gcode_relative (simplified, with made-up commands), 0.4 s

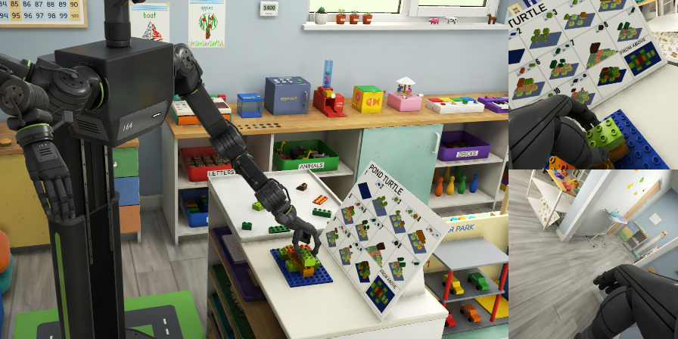R 278 -442 421, -1 0 -100, 92 -39 -1, 81, tips 13 -10 103, 18 89 104, 3 90 105, -11 90 102, -24 88 86. L 536 195 62, 19 -18 -96, -71 -70 -1, 26, tips 13 -21 104, 20 -59 105, 5 -59 105, -9 -36 47, -18 -35 43. Base. Camera 1013 -1094 910, -42 82 -40, 88 47 5

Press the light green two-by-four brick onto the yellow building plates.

T2 G91 G1 X-1.2 Y1.0 Z-2.8 A0.0 B0.0 C0.0 S11.1
